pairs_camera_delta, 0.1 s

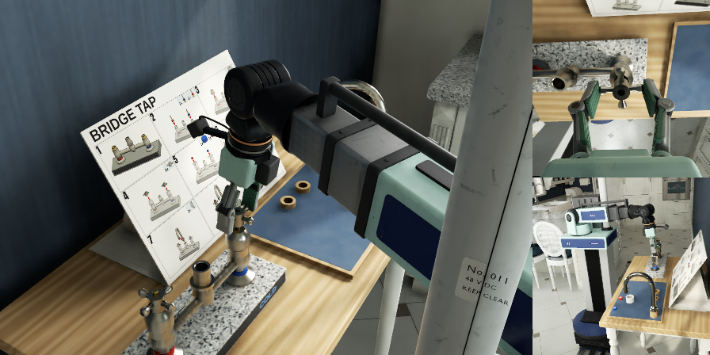R -45 57 926, -15 77 62, 51 -48 71, 58. Camera 724, 0 -83 -55

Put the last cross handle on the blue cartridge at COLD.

position x=+0 y=+7 z=+4 rotation rx=-0.1 ry=+0.0 rz=+0.0 grip=-10
